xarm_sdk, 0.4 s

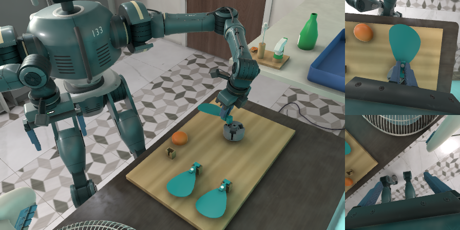R 393 -137 221, 0 0 -100, 0 -100 0, 110. L 390 390 103, -27 -8 -96, -27 96 -1, 12. Base. Camera 1062 -96 779, -71 30 -64, 42 90 -4
right.set_servo_cartesian([393.0, -137.3, 220.8, -179.9, 0.1, 0.0])
right.set_gripper_position(850)
left.set_servo_cartesian([390.3, 390.3, 102.5, -179.7, -16.4, -164.6])
left.set_gripper_position(92)
base.move(0.0, 0.0, 0.0)

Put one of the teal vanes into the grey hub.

left.set_servo_cartesian([389.7, 389.9, 90.5, -179.7, -16.4, -164.6])
left.set_gripper_position(0)
